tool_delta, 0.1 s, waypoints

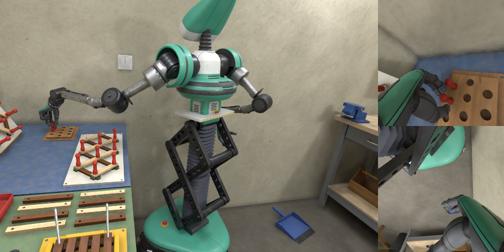R 323 575 1396, 79 28 -54, -18 95 24, 96, tips 15 -12 123, 21 106 124, 4 106 125, -13 107 122, -28 104 102. L -703 499 1238, 0 100 1, 87 1 -49, 26, tips 15 -26 124, 24 -67 125, 6 -67 125, -10 -40 66, -21 -39 60. Base. Camera 557, 3 34 94, 100 -9 0

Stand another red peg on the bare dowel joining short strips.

R500500500500500500500t500500500i500500500m500500500r500500500 L500500499499502500499t500498500i500501500m500501500r500500500l500500500 B500500500
